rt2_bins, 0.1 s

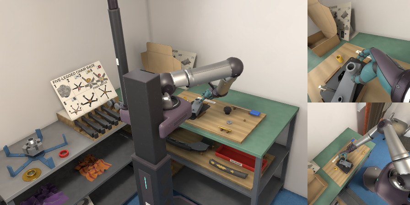R 585 122 883, -20 68 -71, 96 28 0, 62, tips 15 8 124, 24 85 125, 6 85 126, -10 40 66, -22 39 59. Base. Camera -884 -801 1853, 63 60 -49, 64 -76 -9

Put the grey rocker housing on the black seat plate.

0 126 133 123 128 128 128 92 128 128 128 128 128 128 128 128 128 128 128 128 128 128 128 128 128 128
